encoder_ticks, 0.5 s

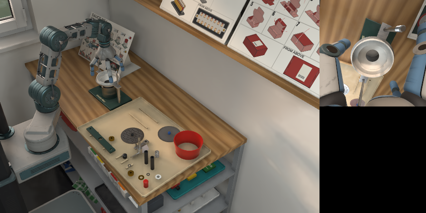R joints -53 41 16 92 0 73 32, 543 213 178, 1 0 -100, 94 -35 0, 146, tips 0 -82 157, 124 0 138, 0 83 158, -124 0 139. Torso joints 594. Base. Camera -220 -1282 1263, 47 62 -63, 80 -60 1
1448,2513,2225,3090,2046,2874,2417,146,0,-82,157,124,0,138,0,83,158,-124,0,139,594,0,0,2048

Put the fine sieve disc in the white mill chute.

1506,2529,2195,3066,2035,2929,2404,107,0,-59,157,124,0,138,0,63,158,-124,0,139,594,0,0,2048
